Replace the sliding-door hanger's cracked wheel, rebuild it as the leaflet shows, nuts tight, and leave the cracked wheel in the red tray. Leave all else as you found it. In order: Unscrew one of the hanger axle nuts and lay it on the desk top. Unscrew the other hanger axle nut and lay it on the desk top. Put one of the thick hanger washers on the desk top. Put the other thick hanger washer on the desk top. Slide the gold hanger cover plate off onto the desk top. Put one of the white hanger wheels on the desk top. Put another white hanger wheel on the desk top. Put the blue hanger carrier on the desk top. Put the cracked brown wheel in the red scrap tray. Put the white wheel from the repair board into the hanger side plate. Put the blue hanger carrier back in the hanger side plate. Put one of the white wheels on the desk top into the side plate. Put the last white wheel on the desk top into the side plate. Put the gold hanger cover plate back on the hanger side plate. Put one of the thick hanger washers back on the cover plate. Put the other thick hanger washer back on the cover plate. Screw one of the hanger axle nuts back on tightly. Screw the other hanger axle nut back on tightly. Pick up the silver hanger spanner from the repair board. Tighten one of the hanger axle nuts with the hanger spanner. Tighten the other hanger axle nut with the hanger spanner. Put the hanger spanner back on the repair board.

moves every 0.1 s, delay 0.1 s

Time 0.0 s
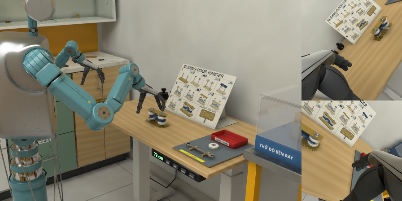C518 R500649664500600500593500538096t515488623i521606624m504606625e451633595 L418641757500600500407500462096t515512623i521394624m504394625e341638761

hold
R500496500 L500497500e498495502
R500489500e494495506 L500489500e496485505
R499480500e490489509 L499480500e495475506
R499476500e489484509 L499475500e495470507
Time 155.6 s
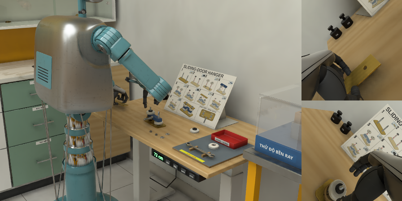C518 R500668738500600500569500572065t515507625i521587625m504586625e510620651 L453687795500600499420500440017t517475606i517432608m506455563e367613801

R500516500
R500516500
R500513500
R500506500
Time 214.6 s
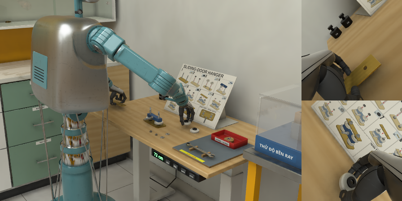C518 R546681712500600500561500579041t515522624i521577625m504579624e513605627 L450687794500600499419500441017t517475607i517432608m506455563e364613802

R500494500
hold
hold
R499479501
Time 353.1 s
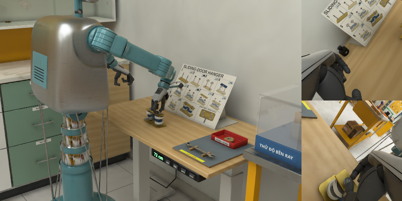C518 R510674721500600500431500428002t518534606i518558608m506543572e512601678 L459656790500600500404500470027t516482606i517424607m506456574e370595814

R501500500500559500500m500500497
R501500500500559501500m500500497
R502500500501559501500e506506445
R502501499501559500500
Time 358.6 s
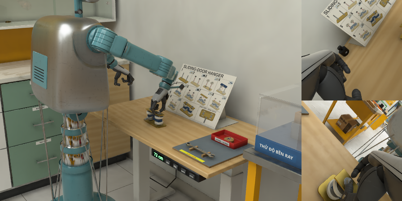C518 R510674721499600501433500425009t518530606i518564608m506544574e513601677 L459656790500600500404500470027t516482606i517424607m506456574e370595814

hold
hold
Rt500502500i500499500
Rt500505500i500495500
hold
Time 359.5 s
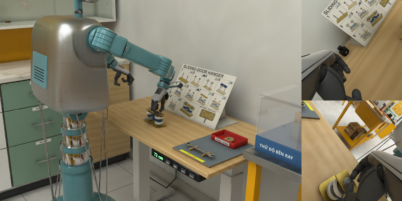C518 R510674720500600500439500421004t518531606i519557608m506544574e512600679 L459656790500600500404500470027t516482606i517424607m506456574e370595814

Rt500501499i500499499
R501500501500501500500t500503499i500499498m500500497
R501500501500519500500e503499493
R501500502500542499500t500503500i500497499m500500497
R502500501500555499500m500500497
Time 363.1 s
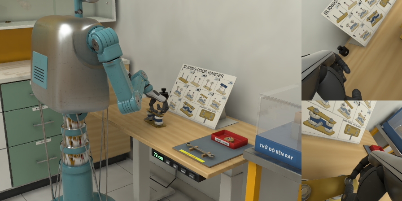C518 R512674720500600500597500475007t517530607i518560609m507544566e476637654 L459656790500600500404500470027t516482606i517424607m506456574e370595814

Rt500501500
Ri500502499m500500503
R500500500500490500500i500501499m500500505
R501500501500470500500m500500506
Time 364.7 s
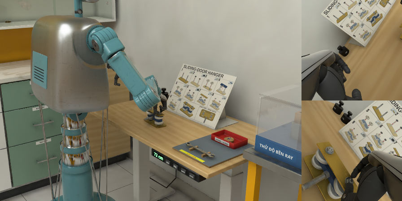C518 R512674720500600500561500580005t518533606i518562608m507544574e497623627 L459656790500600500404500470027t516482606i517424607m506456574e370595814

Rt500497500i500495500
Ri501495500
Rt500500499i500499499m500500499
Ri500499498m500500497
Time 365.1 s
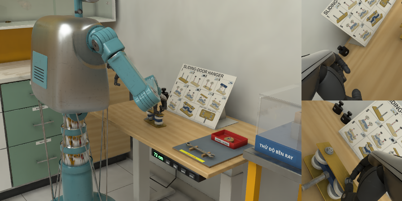C518 R512674720500600500561500580004t518531607i519557609m507544574e497623627 L459656790500600500404500470027t516482606i517424607m506456574e370595814

Rt500503499
R500500500500509500500t500503499i500497499m500500497
R500500499501528500500m500500497e483517514
R500500499501543500500m500500497
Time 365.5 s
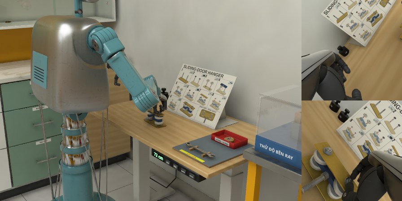C518 R512674720500600500568500573002t518533606i518558608m507544571e496624628 L459656790500600500404500470027t516482606i517424607m506456574e370595814

R500500499500549500500m500500497
R499500499500550500500m500500497
R499500500500550500500e471517547
R499500500499541500500
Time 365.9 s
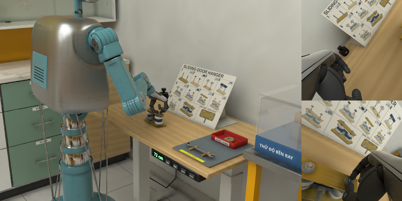C518 R512674720499600501599500512002t517533606i518558608m507544567e483635641 L459656790500600500404500470027t516482606i517424607m506456574e370595814

R500500500499522499500
hold
hold
hold
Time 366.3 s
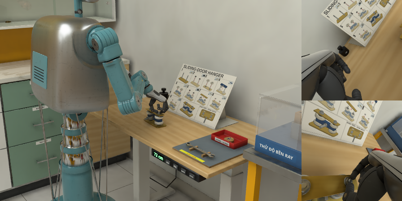C518 R512674719500600501599500483002t516533607i518558608m507544566e477637651 L459656790500600500404500470027t516482606i517424607m506456574e370595814

Rt500501500i500499500
Rt500499500i500501500
hold
Rt500498500i500502500
Rt500497501i499503500
Rt500495501i499506500m500500501
Rt501495500m500500504
Rt501498499m500500506
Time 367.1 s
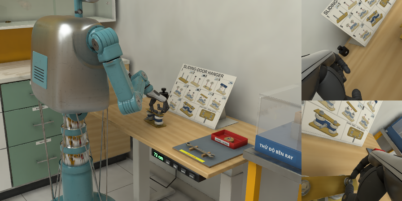C518 R512674719500600500599500483008t516530607i518562608m507544567e477637651 L459656790500600500404500470027t516482606i517424607m506456574e370595814

Rt501501499
R500499500m500500504
R500489500t501501500
R500478500
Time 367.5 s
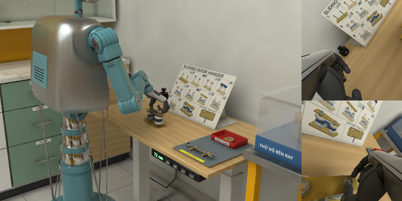C518 R512674719500600500599500483011t517528606i517565608m507544573e477637651 L459656790500600500404500470027t516482606i517424607m506456574e370595814

R500482500
R500493500
hold
hold
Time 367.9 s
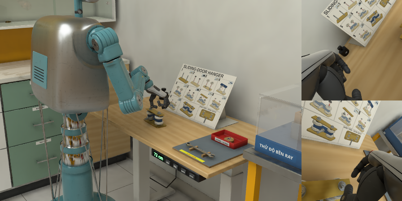C518 R512668719500600501599500483011t517528606i517565608m507543574e478637652 L459656790500600500404500470027t516482606i517424607m506456574e370595814

B500499500
B499492500
R500500500 B496479500
B493465500
B492453500
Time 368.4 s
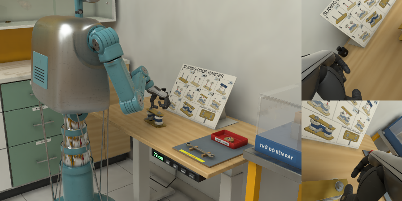C518 R514668717500600500599500483011t517528606i517565608m507543574e480637649 L461656787500600500404500470027t516482606i517424607m506456574e372595810

B491446501
B490445501
B491450500
B492459500
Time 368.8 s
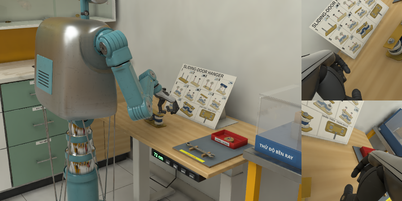C518 R524668696500600500599500483011t517528606i517565608m507543574e491637629 L472656766500600500405500470027t516482606i517424607m506456574e382595790

B495471500
B498486500
hold
hold
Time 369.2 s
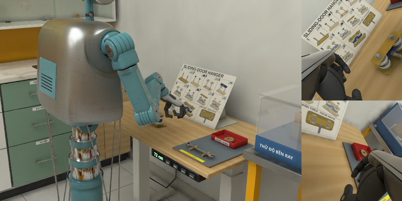C518 R531668683500600501599500483011t517528606i517565608m507543574e497637616 L478656753500600500405500470027t516482606i517424607m506456574e389595777

hold
hold
hold
hold
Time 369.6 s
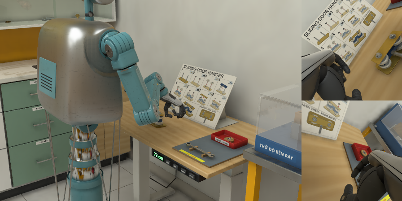C518 R530668684500600500599500483011t517528606i517565608m507543574e497637617 L478656754500600500405500470027t516482606i517424607m506456574e388595778

hold
Rt500499502i500502503m499500502
Rt501491511i498512512m499501514
Rt502476517i498526516m498517537
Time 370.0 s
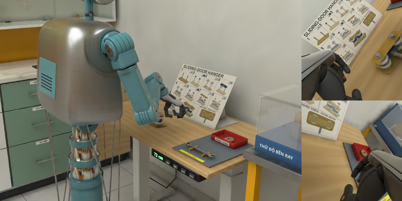C518 R530668684500600500599500483011t517528607i517565609m507543574e497637617 L478656754500600500405500470027t516482606i517424607m506456574e388595778

Rt498465514i503532512m498548547
Rt498470506i504524505m498559535
Rt497482500i503512500m500547514
Rt498492499i503506499m500523501
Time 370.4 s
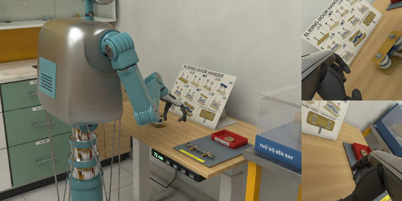C518 R530668684500600500599500483081t517496624i518599625m504583624e497637617 L478656754500600500405500470027t516482606i517424607m506456574e388595778

Ri502503499
hold
Rm500501500
R500500499500498500500t500507501i500499500m500497500
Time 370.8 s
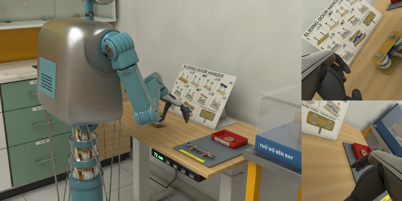C518 R530668684500600500599500483096t515488623i521603625m504606625e497637617 L478656754500600500405500470027t516482606i517424607m506456574e388595778

R504501492500484500500t500513501i500493500m500492500
R508502484500467500500t500516501i500490500m500488500
R510503479500457500500t500514500i500492499m500488500
R510502479500455500500t500513500i500491499m500488500e530471436
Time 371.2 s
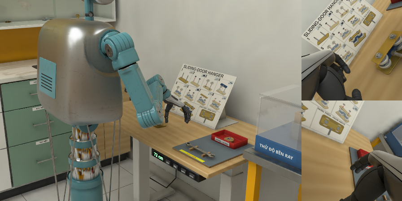C518 R533668679500600500599500515078t515502624i521594626m504596625e500635607 L478656754500600500405500470027t516482606i517424607m506456574e388595778

R510502480500455501500t500514500i500488500m500488500
R510502480500455501500t500514500i500487500m500488500
R510502479501455501500t500512500i500487500m500488500
R510502479501456501500t500509500i500488500m500488500
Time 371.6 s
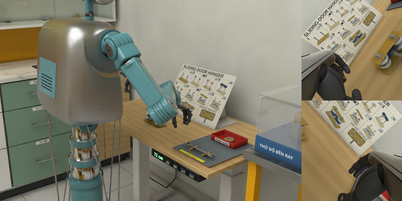C518 R537670671500600499568500573048t515518624i521580625m504582625e513621582 L478656754500600500405500470027t516482606i517424607m506456574e388595778

R510502480501458501500t500507500i500489500m500488500
R510502481500460501500t500500499i500499500m500499500e526455489
R510501482500463501500t500499500i500499500m500499500e525459498
R511500483501466501500m500499500e519471503
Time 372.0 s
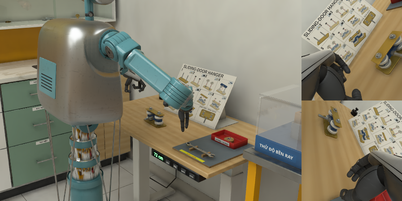C518 R540671662500600499514501599032t515524624i521571625m504572625e524601572 L478656754500600500405500470027t516482606i517424607m506456574e388595778

R510501484501467500500t500503500i500495500m500496500
R510502483500464500500t500503500i500496500
R510502482500459501500i500498500m500499500
R509501482500456501500m500498500
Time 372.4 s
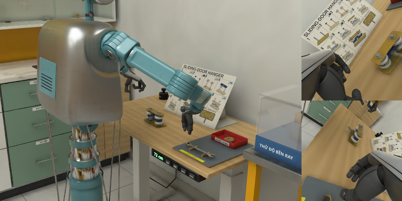C518 R545671655500600499463501593028t515526624i521567625m504569625e529594574 L478656754500600500405500470027t516482606i517424607m506456574e388595778

R510501481501456500500t500502500i500498500
R510503480500456500500t500499500i501500500m500499500
R510503480499455500500t500500501
R510503480499455500500i500501500
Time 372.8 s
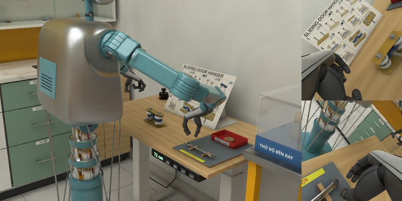C518 R549672647500600501415500552026t515526624i521567625m504567625e532598583 L478656754500600500405500470027t516482606i517424607m506456574e388595778

R510503479499455500500e510499528
R510503479499455499500t500501500
R511502479499455499500
R511503479498455499500
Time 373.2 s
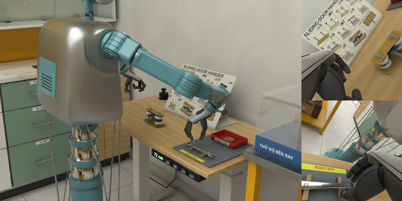C518 R553673638500600501401500489026t515526625i521567625m504568625e536598594 L478656754500600500405500470027t516482606i517424607m506456574e388594778

R511503479498456499500
R507502486499470499500
R503500494499487499500
hold
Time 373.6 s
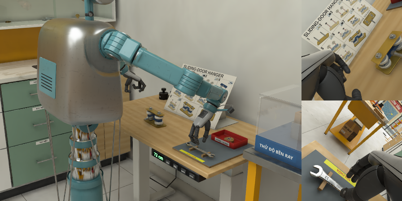C518 R556674631500600501419500442026t515526625i521567625m504568625e537598598 L478656754500600500405500470027t516482606i517424607m506456574e388595778

hold
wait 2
R500501501
hold
hold
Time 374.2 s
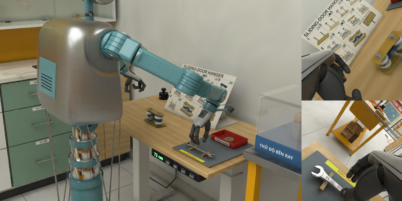C518 R557674631500600500419500441026t515526625i521567625m504568625e538598598 L478656754500600500405500470027t516482606i517424607m506456574e388595778

hold
R499512500
R499523500500499501500
R499524500
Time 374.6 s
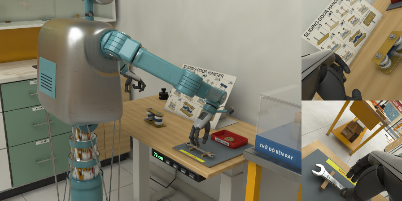C518 R556677631500600500419500441026t515527625i521567625m504568625e537599598 L478656754500600500405500470027t516482606i517424607m506456574e388594778

R500519500
R499515500
R500511500
hold
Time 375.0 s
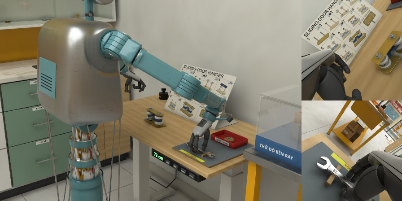C518 R556685631499600500420499441026t515527625i521567625m504568625e536603603 L478656754500600500405500470027t516482606i517424607m506456574e388595778

R500503500t500499500
hold
hold
R499499499t500498500
R499495499
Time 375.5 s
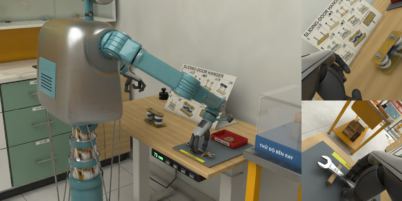C518 R556685631500600500420500441025t515528624i521567625m504568625e536603603 L478656754500600500405500470027t516482606i517424607m506456574e388595778

R500495500
hold
hold
hold
Rt500503500i500497500m500497500
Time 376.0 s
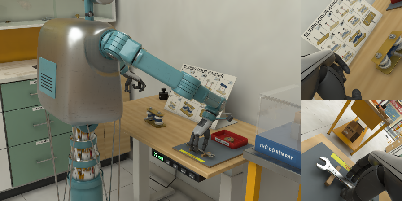C518 R556684631499600500420499441027t515526624i521567625m504568625e536603602 L478656754500600500405500470027t516482606i517424607m506456574e388595778

Rt500505500i500495500m500495500
Ri500495500m500495500
Rt500505500i500495500m500495500
Rt500504500i500495500m500495500
Rt500504500i500495500m500495500
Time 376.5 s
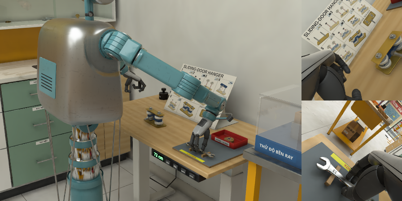C518 R556684631499600500420499441017t515531624i521562625m504562625e536603602 L478656754500600500405500470027t516482606i517424607m506456574e388595778

Rt500504500i500495500m500495500
Rt500503499i500498499m500499499
Rt501510496i500494497m500497498
R500500500t502517494i499490496m500495497
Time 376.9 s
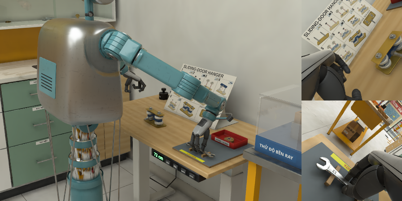C518 R556684631499600500420499441011t515533625i521558626m504558626e536602602 L478656754500600500405500470027t516482606i517424607m506456574e388595778

Rt502519493i499488495
R500496500m501494498
R500493500
R500488500m501494497
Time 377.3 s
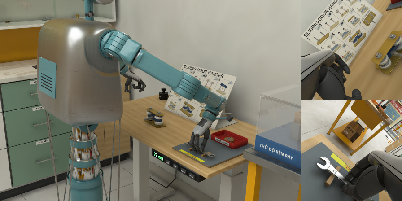C518 R556684631499600500420499441008t515535624i521558625m504558625e536602602 L478656754500600500405500470027t516482606i517424607m506456574e388595778

R500485500e504490493
R500489500
R500496500
hold
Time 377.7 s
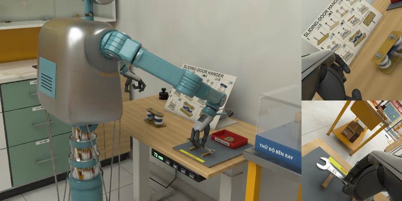C518 R556679631500600500420500440008t515535624i521558625m505558625e537599600 L478656754500600500405500470027t516482606i517424607m506456574e388595778

hold
R500493500500515500500
R500486500500531500500
R500483499500537500500
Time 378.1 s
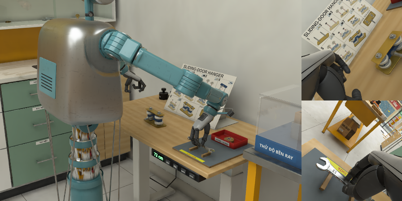C518 R556677631500600500412500453008t515535624i521558625m505558625e537599599 L478656754500600500405500470027t516482606i517424607m506456574e388595778

R500484500500537500500
R500484500500537500500
R500484500500538500500
R500483500500538500500e494487470
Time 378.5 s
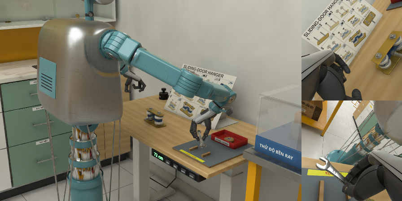C518 R556670631500600499400500507008t515535624i521558625m505558625e536596590 L478656754500600500405500470027t516482606i517424607m506456574e388595778

R500483500501537501500e492484469
R500484500501537500500
R500485499500535500500
R500490499500522501500
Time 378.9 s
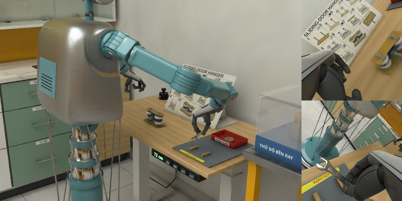C518 R556663631500600500419500558008t515535624i521558625m505558625e532590576 L478656754500600500405500470027t516482606i517424607m506456574e388595778

R500496500
hold
hold
B500501500
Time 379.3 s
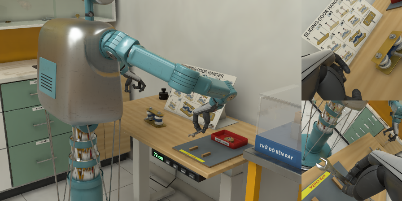C518 R556661631499600500427499568008t515535624i521558625m505558625e531588572 L478656754500600500405500470027t516482606i517424607m506456574e388595778

B502508500
B507521500
B511535500
B514546500
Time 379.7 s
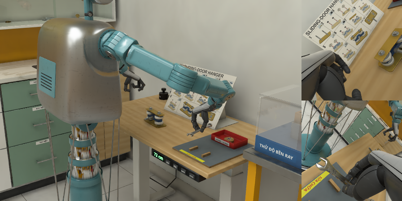C518 R554661637499600500427499568008t515535624i521558625m505558625e529588576 L476656760500600500405500470027t516482606i517424607m506456574e387595782

R499499502500500499500 B516553500
B517555500
B516551500
B514544500
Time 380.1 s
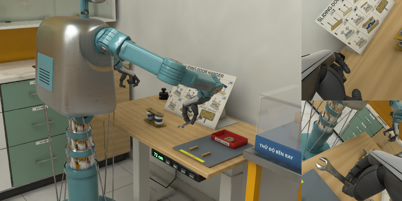C518 R546661660500600500427500568008t515535624i521558625m505558625e521587597 L467656783500600500405500470027t516482606i517424607m506456574e379595804

B511534500
B506520500
B502507500
hold
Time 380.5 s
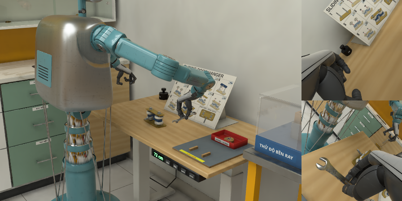C518 R541661674500600500427500568008t515535624i521558625m505558625e515587613 L462656797500600500405500470027t516482606i517424607m506456574e373595819

hold
hold
hold
hold
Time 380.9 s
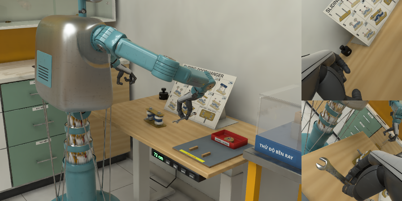C518 R541661673500600500427500568008t515535624i521558625m505558625e515587613 L463656796500600500405500470027t516482606i517424607m506456574e373595819

hold
Lt500500501i500500501
Lt501503506i499496508
Lt501511514i498486515
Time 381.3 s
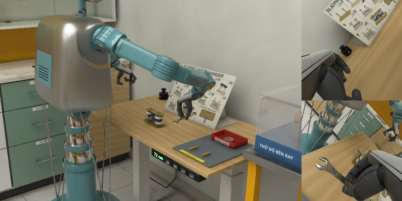C518 R541661673500600500427500568008t515535624i521558625m505558625e515587613 L463656796500600500405500470027t516482607i516423608m506456574e373595819

Lt501521516i499476515
Lt499525511i500477508
Lt500519504
Lt499509500i501496499
